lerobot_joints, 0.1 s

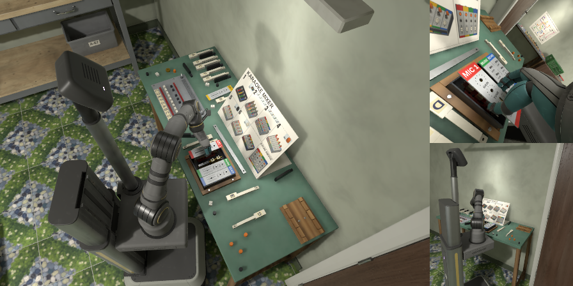R joints -56 28 16 97 -30 88 150, 264 305 86, 0 0 -100, 38 -92 0, 36, tips 13 14 105, 20 63 105, 5 63 105. Torso joints 502. Base. Camera 260 -355 1247, 4 51 -86, 100 -5 1
{"j1.pos": -55.8, "j2.pos": 28.1, "j3.pos": 16.4, "j4.pos": 97.0, "j5.pos": -30.5, "j6.pos": 87.6, "j7.pos": 150.0, "grip.pos": 45, "thumb_x.pos": 12.8, "thumb_y.pos": 14.0, "thumb_z.pos": 104.6, "index_x.pos": 19.6, "index_y.pos": 63.0, "index_z.pos": 105.2, "middle_x.pos": 5.5, "middle_y.pos": 62.8, "middle_z.pos": 105.0, "t1.pos": 502.2, "forward.pos": 0.0, "left.pos": 0.0, "turn_left.pos": 0.0}

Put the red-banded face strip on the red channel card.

{"j1.pos": -55.8, "j2.pos": 29.4, "j3.pos": 16.0, "j4.pos": 98.7, "j5.pos": -31.3, "j6.pos": 84.3, "j7.pos": 151.1, "grip.pos": 26, "thumb_x.pos": 13.6, "thumb_y.pos": 26.8, "thumb_z.pos": 102.7, "index_x.pos": 19.1, "index_y.pos": 56.5, "index_z.pos": 104.2, "middle_x.pos": 5.3, "middle_y.pos": 56.5, "middle_z.pos": 103.2, "t1.pos": 502.2, "forward.pos": 0.1, "left.pos": 0.0, "turn_left.pos": 0.0}
